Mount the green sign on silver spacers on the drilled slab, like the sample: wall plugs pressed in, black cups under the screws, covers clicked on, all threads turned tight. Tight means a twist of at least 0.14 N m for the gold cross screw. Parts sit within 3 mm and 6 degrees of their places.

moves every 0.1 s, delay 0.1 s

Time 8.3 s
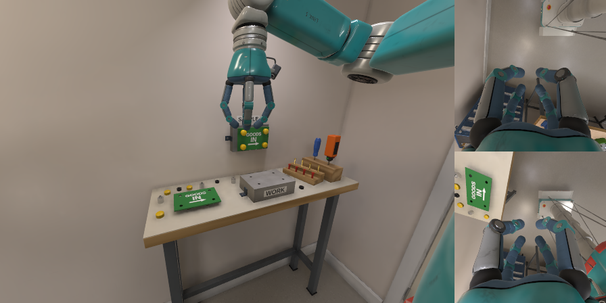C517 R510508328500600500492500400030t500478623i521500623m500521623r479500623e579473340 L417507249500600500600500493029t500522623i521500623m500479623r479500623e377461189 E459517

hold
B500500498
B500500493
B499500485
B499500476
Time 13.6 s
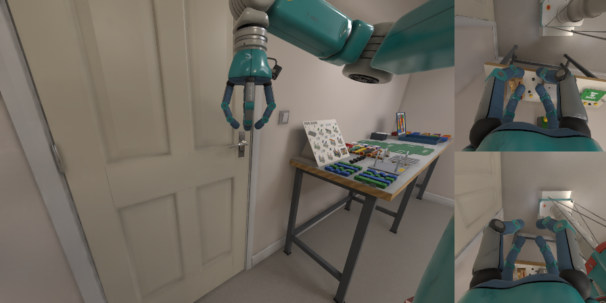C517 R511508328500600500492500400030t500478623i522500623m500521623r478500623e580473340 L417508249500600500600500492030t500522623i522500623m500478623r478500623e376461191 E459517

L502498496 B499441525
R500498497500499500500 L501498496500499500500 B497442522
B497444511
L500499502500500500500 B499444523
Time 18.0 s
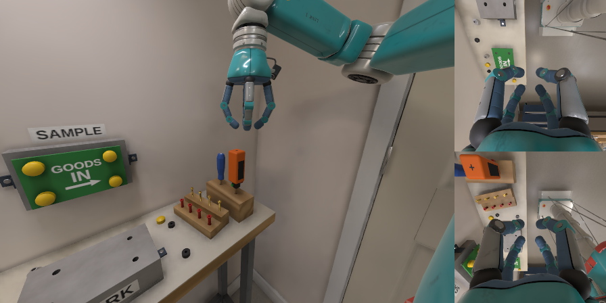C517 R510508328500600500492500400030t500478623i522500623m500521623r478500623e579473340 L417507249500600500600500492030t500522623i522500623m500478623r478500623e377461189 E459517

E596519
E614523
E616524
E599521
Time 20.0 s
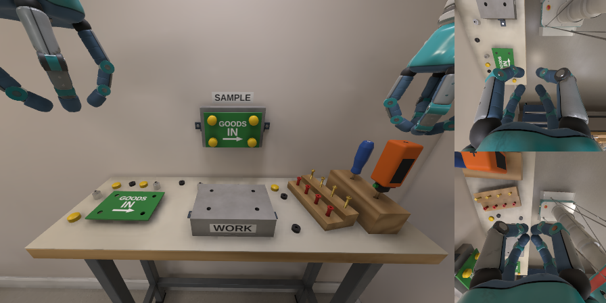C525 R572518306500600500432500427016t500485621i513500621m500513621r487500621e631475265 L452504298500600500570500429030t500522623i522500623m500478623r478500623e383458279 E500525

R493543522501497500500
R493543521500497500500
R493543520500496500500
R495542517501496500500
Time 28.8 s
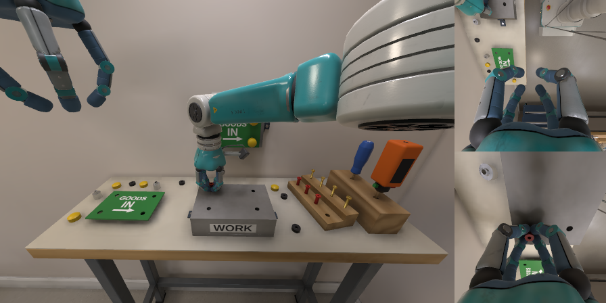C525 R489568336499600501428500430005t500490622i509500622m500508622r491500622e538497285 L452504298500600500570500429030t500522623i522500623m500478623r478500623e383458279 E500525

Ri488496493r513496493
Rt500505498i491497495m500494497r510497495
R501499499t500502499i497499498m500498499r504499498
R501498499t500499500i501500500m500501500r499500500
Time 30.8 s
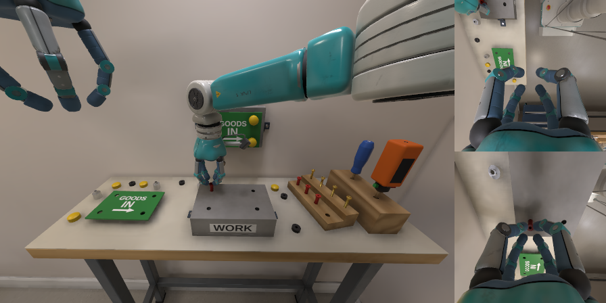C525 R489561336499600501429500430015t500487624i515500623m500515623r485500623e542491288 L452504298500600500570500429030t500522623i522500623m500478623r478500623e383458279 E500525

Rt500506500i495500500m500495500r506500500
R500500499t500506500i495500500m500495500r506500500
R500502499t500506500i495500500m500495500r506500500
R500505499i495500500m500495500r507500499
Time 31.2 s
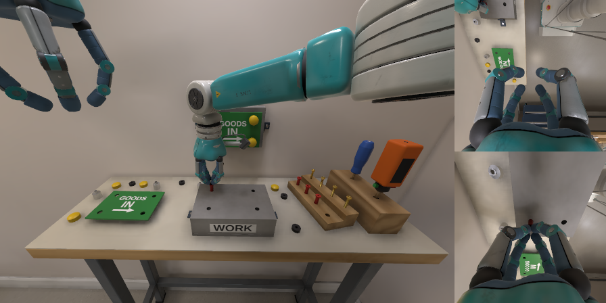C525 R489561336499600501429500429004t500493624i510500623m500510623r491500624e542491288 L452504298500600500570500429030t500522623i522500623m500478623r478500623e383458279 E500525

R500508499t500504499i494500500m500494500
R500509499i495500499m500495499r504500498
R501513498t500507497i492500496m500493496r510500495
R501516499t500511494i487500492m500488492r516500491
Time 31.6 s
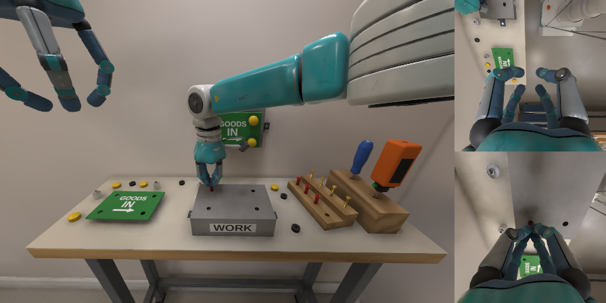C525 R489563336499600501429500430000t500494625i509500625m500508625r492500625e540492288 L452504298500600500570500429030t500522623i522500623m500478623r478500623e383458280 E500525

R501519499t500513492i484500490m500485490r519500489
R500518499
R501515499
Rt500513493m500485491
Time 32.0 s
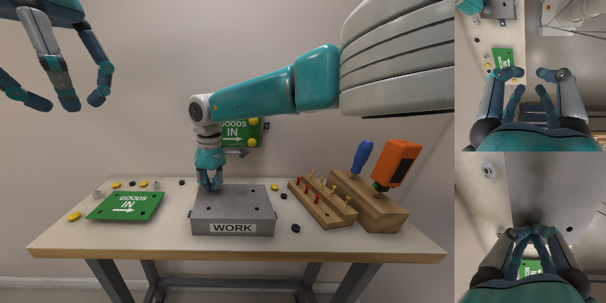C525 R489568336499600501429500429000t500494624i508500624m500508624r493500624e537494286 L452504298500600500570500429030t500522623i522500623m500478623r478500623e383458280 E500525

R501509499
hold
hold
R501503499
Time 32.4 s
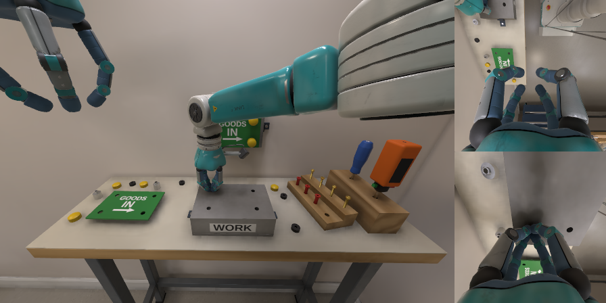C525 R489568337499600501429500429000t500495624i508500624m500508624r493500624e537494286 L452504298500600500570500429030t500522623i522500623m500478623r478500623e383458280 E500525

R501498499
R502490499
R505482498
R512479498500499500500t500512493
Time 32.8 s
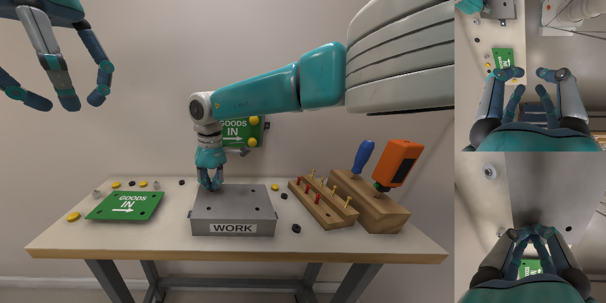C525 R489567336499600501429500429000t500495624i507500623m500506623r493500624e540493286 L452504298500600500570500429030t500522623i522500623m500478623r478500623e383458279 E500525

R521483498r517500490
R533487498499498500500t500506495i491500494m500492495r510500493
R544491497499497500500t500495498i503500498m500504498r498500497
R550495496499497500500t500487499i511500500m500511500r489500499
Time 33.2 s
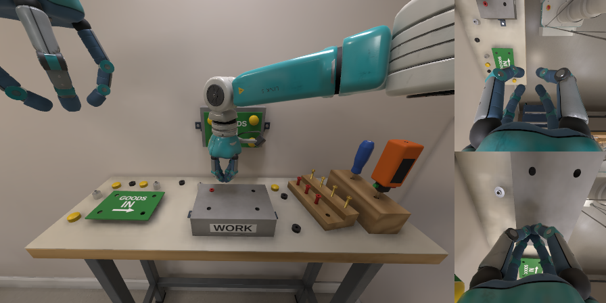C525 R501559335499600501431500428000t500494624i507500623m500507623r493500624e555490292 L452504298500600500570500429030t500522623i522500623m500478623r478500623e383458279 E500525

R553496496499497500500t500488500m500512501r489500500
R553497496499497500500
R553497497500497500500t500496500r495500500e548492496
R554498496500497499500i502500500m500502500
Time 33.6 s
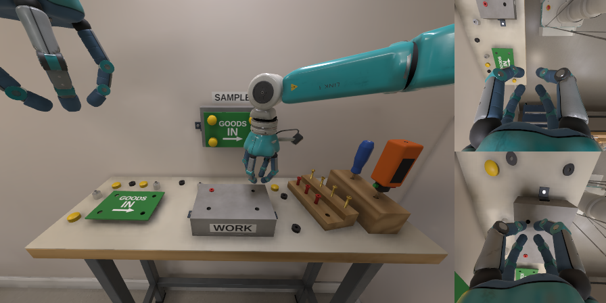C525 R524558334499600500434499425022t500482623i517500623m500518623r483500623e579489293 L452504298500600500570500429030t500522623i522500623m500478623r478500623e383458279 E500525

R554497496499497499500
R553497497499497500500
R552498497499497500500
R547502497500497500500
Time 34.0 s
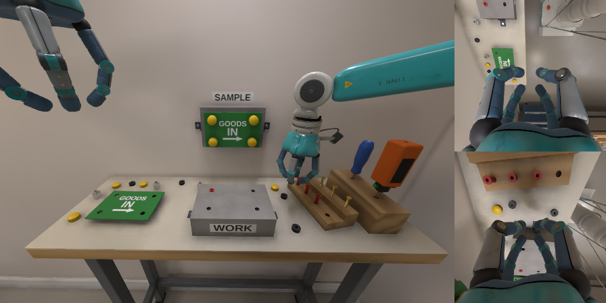C525 R547558333500600499438499422025t500481623i518500623m500519623r481500623e599485288 L452504298500600500570500429030t500522623i522500623m500478623r478500623e383458279 E500525

R540506497500497500500
R528510498
R517514499500499499500
R509517500500499499500
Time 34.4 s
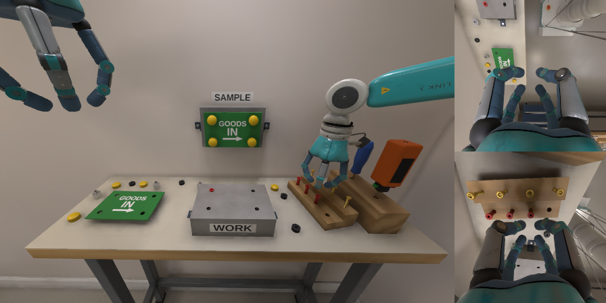C525 R562561332499600499440499420025t500481623i518500623m500519623r481500623e610485282 L452504298500600500570500429030t500522623i522500623m500478623r478500623e383458279 E500525

R503517499
R500510499
R500503499
hold
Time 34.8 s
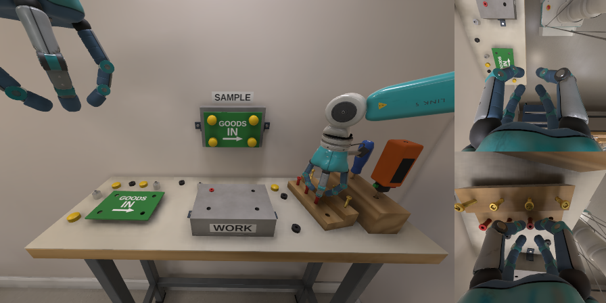C525 R564568332500600499441499419025t500481623i518500623m500519623r481500623e610489282 L452504298500600500570500429030t500522623i522500623m500478623r478500623e383458279 E500525

hold
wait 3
R499506499
R499514499t500504500i496500500m500496500r504500500
R500516499t500510500i495500500m500495500r510500500
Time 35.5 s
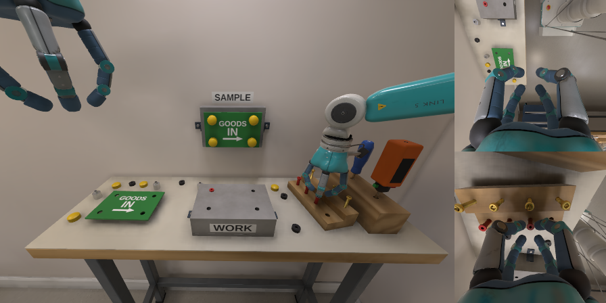C525 R564569332500600499441499419025t500481623i518500623m500519623r481500623e609489282 L452504298500600500570500429030t500522623i522500623m500478623r478500623e383458279 E500525

R500512500t500505500i495500500m500495500r505500500
R500506499t500505500i495500500m500494500r505500500
Rt500503500i495500500m500494500r504500500
Rt500502499i497500499m500497499r503500499
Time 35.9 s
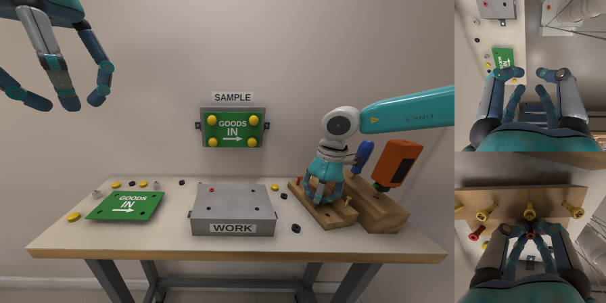C525 R564575332500600499441499419013t500488623i514500623m500514623r488500623e608493282 L452504298500600500570500429030t500522623i522500623m500478623r478500623e383458279 E500525

Rt500506497i492500496m500492496r509500496
Rt500509495i488500493m500488493r513500493
R500497499i487500493m500488493r513500493
R500490499m500488493r511500494
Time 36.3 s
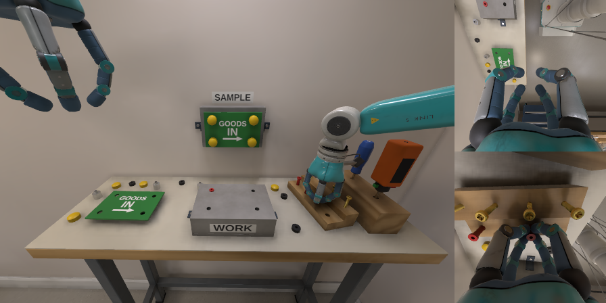C525 R564575332500600499441499419006t500491622i510500622m500510623r492500622e608493282 L452504298500600500570500429030t500522623i522500623m500478623r478500623e383458279 E500525

R500482499
R500475499
R499470499m500489494
R494472498
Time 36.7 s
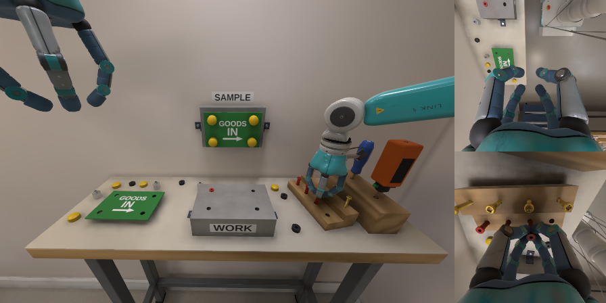C525 R564568332500600499441499419005t500492622i510500622m500510622r492500622e610489282 L452504298500600500570500429030t500522623i522500623m500478623r478500623e383458279 E500525

R488477497499501500500
R479480495499502500500
R469483493500502500500
R460486492500503500500
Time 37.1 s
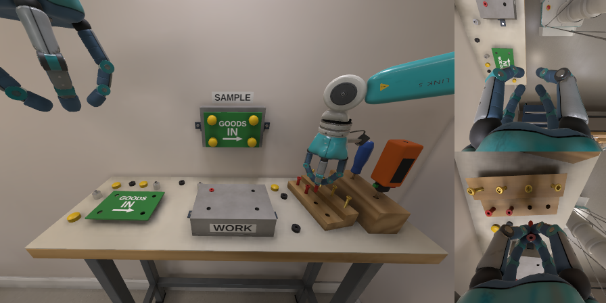C525 R559558331500600498440499420005t500492622i510500622m500510622r492500622e609484283 L452504298500600500570500429030t500522623i522500623m500478623r478500623e383458279 E500525

R454489491500503500500
R450490491500503500500
R450491490500503500500
R450491490500503500500
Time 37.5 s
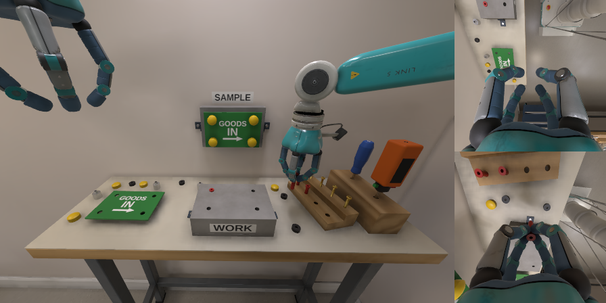C525 R539553328500600498436499423005t500492622i510500622m500510622r492500622e598484289 L452504298500600500570500429030t500522623i522500623m500478623r478500623e383458279 E500525

R450491490500503500500
R450491490500503500500
R451491490500503500500
R451491490501503500500
